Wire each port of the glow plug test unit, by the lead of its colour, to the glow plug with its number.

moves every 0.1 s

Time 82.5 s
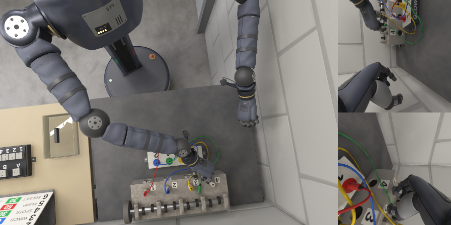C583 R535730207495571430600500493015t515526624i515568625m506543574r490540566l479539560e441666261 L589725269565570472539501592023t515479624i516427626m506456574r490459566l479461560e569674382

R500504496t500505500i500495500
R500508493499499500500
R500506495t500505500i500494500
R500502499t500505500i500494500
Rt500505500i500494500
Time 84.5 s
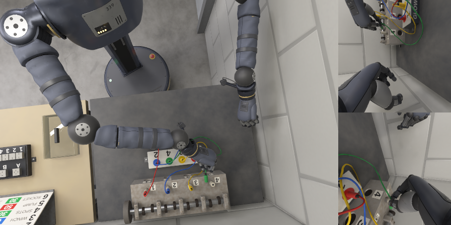C583 R538721219507570429600500510000t515539625i516553626m506543570r490540562l479540555e434662256 L589725269565570472539501592023t515479624i516427626m506456574r490459566l479461560e569674383

R510501538500482501500t501515495i503485495m500500497r500500497l500500498e496493497
R510504535500482500500m500500497l500500498e501494499
R511508533501482500500t500516494i501484494m500500497r500501497l500501498
R511511532501482500500t500517494m500500497
R511514531500482500500i501483493m500501498l500501499
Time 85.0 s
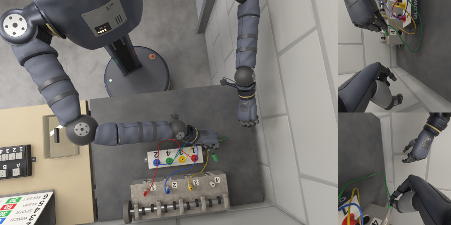C583 R545724241533570437589500546000t515539625i516553626m506543564r490541557l479541552e434660256 L589725269565570472539501592023t515479624i516427626m506456574r490459566l479461560e569674382

R512516531500482500500r500501499l500501499
R513518530501482500500i503482493m500502499
R513517530501482500500t502517494m500501499r499501499
R512516529500482500500i504481493r499501499
R512517529500482500500r499502499e529491523
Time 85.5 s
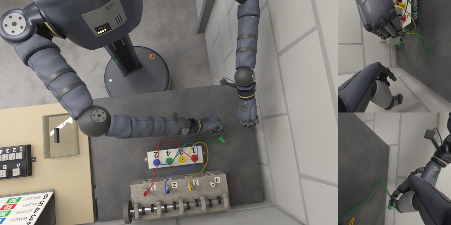C583 R552734258552570452568500574000t515540625i516554626m506545563r490542556l478542551e447653263 L589725269565570472539501592023t515479624i516427626m506456574r490459566l479461560e569674382

R511518528500483500500e524506521
R508519526500485500500r500501500e516512518
R504511516500491500500e509510510
Re502503503
hold
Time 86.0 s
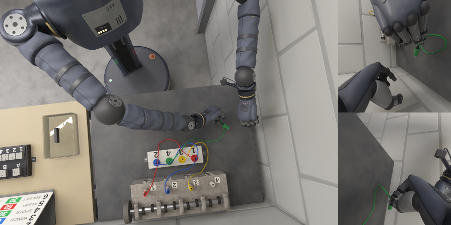C583 R557741269561570464550501586000t515540625i516554626m506545562r490543556l478542551e455657271 L589725270565570472539501592023t515479624i516427626m506456574r490459566l479461560e569674383

R500499500
hold
hold
hold
hold
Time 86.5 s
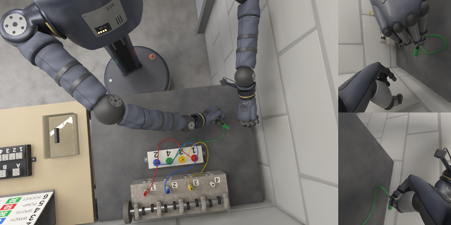C583 R557741270561570464550500586000t515540625i516554626m506545562r490543556l478542551e455656271 L589725269565570472539501592023t515479624i516427626m506456574r490459566l479461560e569674383

R502505512500497500500e501508502
R504510525501494500500e501514505
R505512531501494500500e503516507
R505512530500494500500e504515509
R505512531500494500500e504516510
